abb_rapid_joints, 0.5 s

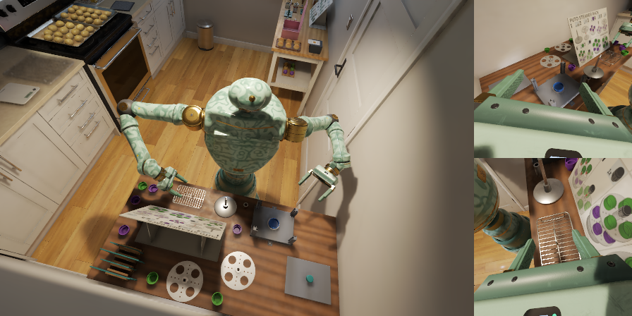R joints 70 97 -93 129 -72 49 -90, 301 -282 114, 9 69 -71, 99 -13 -1, 73. L joints 123 135 -115 140 140 -56 124, 312 336 259, 66 -66 -35, -75 -61 -27, 110. Torso joints 330. Base. Camera 786 -34 1164, -56 2 -83, -8 99 7
T_ROB_R: MoveAbsJ [70.0,97.0,-92.9,129.2,-71.6,49.4,-89.7], vmax, fine, tool0;
T_ROB_R: g_MoveTo 73.4;
T_ROB_L: MoveAbsJ [123.1,135.4,-114.6,139.6,140.0,-56.3,123.7], vmax, fine, tool0;
T_ROB_L: g_MoveTo 110.0;
Set_torso [329.7];
Set_base [0.0,0.0,0.0];

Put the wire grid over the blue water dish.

T_ROB_R: MoveAbsJ [68.7,95.9,-93.9,128.2,-71.8,47.5,-90.4], vmax, fine, tool0;
Set_base [0.1,0.1,0.0];
